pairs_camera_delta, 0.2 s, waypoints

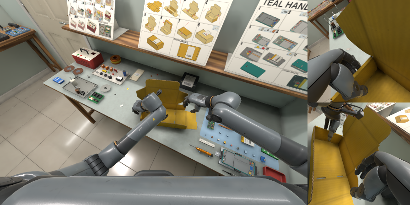R 204 31 660, -9 49 87, -65 -69 32, 31, tips 16 23 124, 26 71 125, 6 70 124, -15 71 121. L -64 51 731, 17 51 85, 89 28 -34, 37, tips 17 -20 124, 26 -74 125, 6 -74 125, -15 -74 121. Base. Head 0 54. Camera 1470, 0 -58 -81

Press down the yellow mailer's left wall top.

R: position x=+0 y=+0 z=+0 thumb thumb_x=+0 thumb_y=+0 thumb_z=+0 index index_x=+0 index_y=+1 index_z=+1 middle middle_x=+0 middle_y=+0 middle_z=+0 ring ring_x=+0 ring_y=-1 ring_z=+0 | L: position x=+0 y=-10 z=-16 rotation rx=+0.7 ry=+4.8 rz=+5.8 grip=+19 thumb thumb_x=+0 thumb_y=+10 thumb_z=+0 index index_x=+0 index_y=-10 index_z=+0 middle middle_x=+0 middle_y=-9 middle_z=+0 ring ring_x=-1 ring_y=-10 ring_z=+0 | base forward=+0 left=+0 turn_left=+0.0
